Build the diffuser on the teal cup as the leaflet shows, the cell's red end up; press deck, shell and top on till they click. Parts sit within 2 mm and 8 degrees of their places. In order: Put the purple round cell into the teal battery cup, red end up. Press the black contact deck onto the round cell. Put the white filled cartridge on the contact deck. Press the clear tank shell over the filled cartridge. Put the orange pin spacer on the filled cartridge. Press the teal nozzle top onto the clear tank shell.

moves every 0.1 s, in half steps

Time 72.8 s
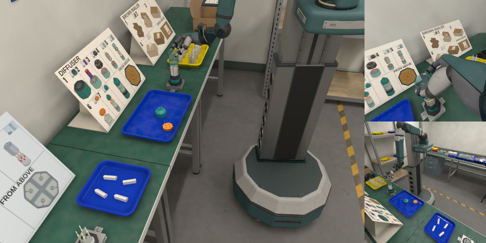C541 R484645539426557465457500590026t515519624i515575625m506545562e556531527

R499504502
R498510504501500498500
R498516504
R499518502
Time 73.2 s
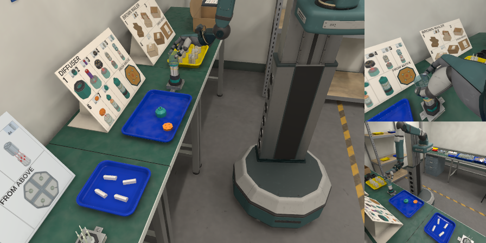C541 R484647540426558465457500590026t515519624i515575625m506545562e555533527

R500526500
R500532500
R503536499
R502536501
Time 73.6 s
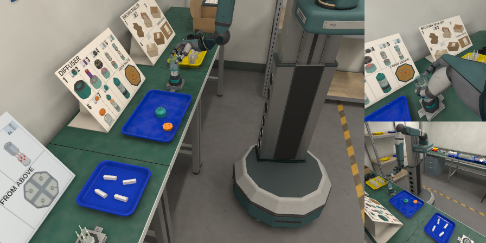C541 R484654539426558465457500590026t515519624i515575625m506545562e553539528

R500532500
R500526500
R500520500
R502514501
